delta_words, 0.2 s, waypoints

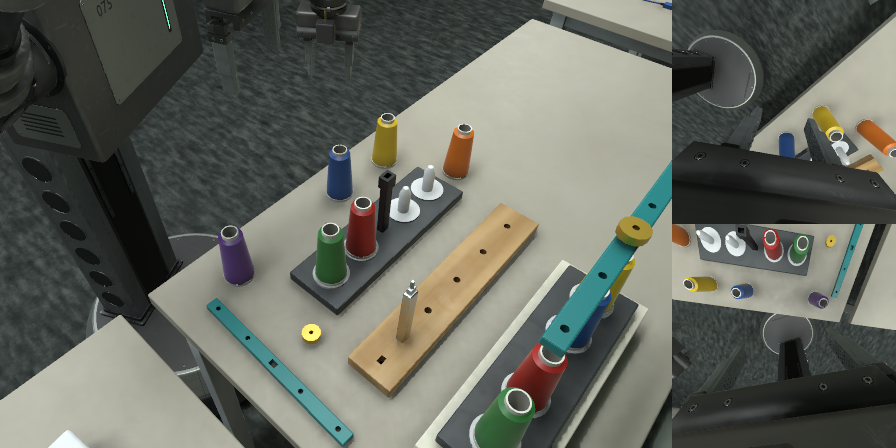R -115 375 635, 0 100 0, -37 0 -93, 110. L -14 540 882, 0 100 0, 99 0 -16, 60. Base. Camera 715, 0 75 67, 100 0 0

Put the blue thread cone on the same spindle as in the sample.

R left 36 up 13 near 30 cw 8 L right 5 down 9 near 48 cw 10 B500500500
